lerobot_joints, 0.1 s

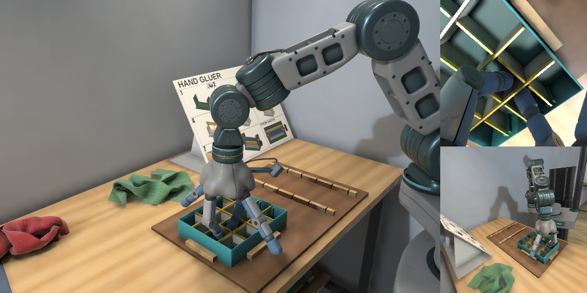R joints 54 -88 27 97 -4 54 -43, 496 108 44, 1 5 -100, 18 98 5, 9, tips 0 -14 158, 124 0 138, 0 14 157, -124 0 138. Torso joints 506. Camera 156 649 497, 50 -77 -38, -84 -54 -2
{"j1.pos": 54.3, "j2.pos": -88.0, "j3.pos": 27.0, "j4.pos": 96.8, "j5.pos": -3.6, "j6.pos": 54.3, "j7.pos": -42.9, "grip.pos": 6, "thumb_x.pos": 0.0, "thumb_y.pos": -14.1, "thumb_z.pos": 157.7, "index_x.pos": 124.2, "index_y.pos": 0.0, "index_z.pos": 138.0, "middle_x.pos": 0.0, "middle_y.pos": 13.9, "middle_z.pos": 157.2, "ring_x.pos": -123.8, "ring_y.pos": 0.0, "ring_z.pos": 138.4, "t1.pos": 506.4}

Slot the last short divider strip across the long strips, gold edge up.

{"j1.pos": 53.5, "j2.pos": -87.4, "j3.pos": 25.3, "j4.pos": 95.9, "j5.pos": -3.3, "j6.pos": 57.3, "j7.pos": -42.8, "grip.pos": 5, "thumb_x.pos": 0.0, "thumb_y.pos": -14.4, "thumb_z.pos": 157.8, "index_x.pos": 124.2, "index_y.pos": 0.0, "index_z.pos": 138.4, "middle_x.pos": 0.0, "middle_y.pos": 13.6, "middle_z.pos": 157.2, "ring_x.pos": -124.2, "ring_y.pos": 0.0, "ring_z.pos": 138.4, "t1.pos": 506.4}
